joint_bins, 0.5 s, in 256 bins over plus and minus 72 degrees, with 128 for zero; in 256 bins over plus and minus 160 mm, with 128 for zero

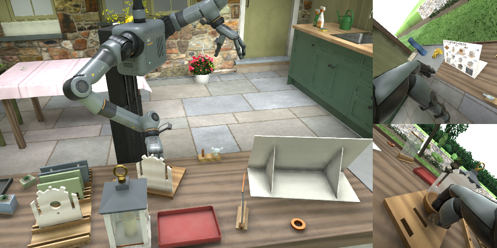R joints -18 73 -48 119 -19 -80 133, 335 -427 878, 15 -23 -96, 51 -81 27, 6, tips 17 35 123, 24 56 124, 6 57 124, -13 42 57. L joints 106 43 -73 91 -103 85 -109, 537 -60 1298, 0 0 -100, -100 0 0, 96, tips 17 13 122, 29 -106 123, 6 -107 125, -18 -107 121. Torso joints 797. Base. Camera 861 -1328 1640, -35 81 -47, 92 38 -3

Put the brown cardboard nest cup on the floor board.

129 124 126 121 125 131 129 0 128 128 128 128 128 128 128 128 128 128 128 128 128 128 128 128 128 128 128 255 128 128 128 128 128 128 128 128 128 128 128 128 128 128 128 128
